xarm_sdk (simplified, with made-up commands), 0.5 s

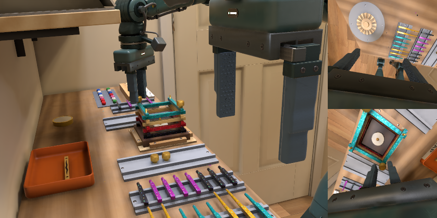R 550 -305 98, 0 0 -100, 71 70 0, 27. L 532 207 202, 0 0 -100, 0 -100 0, 110. Base. Camera 695 470 322, -25 -91 -32, -96 28 -6
right.set_servo_cartesian([549.8, -304.7, 98.0, -179.9, -0.2, 134.4])
right.set_gripper_position(207)
left.set_servo_cartesian([532.4, 206.8, 201.7, -180.0, -0.1, 0.1])
left.set_gripper_position(850)
base.move(0.0, 0.0, 0.0)

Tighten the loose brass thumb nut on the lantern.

right.set_servo_cartesian([549.6, -304.7, 97.8, -180.0, -0.1, 186.4])
right.set_gripper_position(82)
left.set_servo_cartesian([532.5, 206.8, 201.4, -180.0, -0.1, 0.1])
